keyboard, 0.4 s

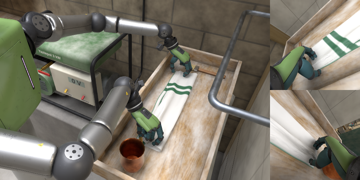R 54 702 512, -7 98 -19, 89 -3 -46, 45, tips 15 18 124, 23 80 124, 6 76 125, -10 41 64, -22 40 58. L 232 704 921, 0 100 0, -89 0 45, 45, tips 15 -16 124, 23 -77 124, 6 -74 125, -10 -41 64, -21 -39 59. Camera 1627, 1 67 74, 100 -1 0

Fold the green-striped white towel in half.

R> a2 r2 s1 k2 x2 thumb 1 5 0 index 0 -2 0 middle 0 -1 0 ring 0 -1 1 little 0 -1 1 L> d10 r2 w14 x8 thumb 0 -7 1 index 1 7 2 middle 0 1 0 ring 0 0 1
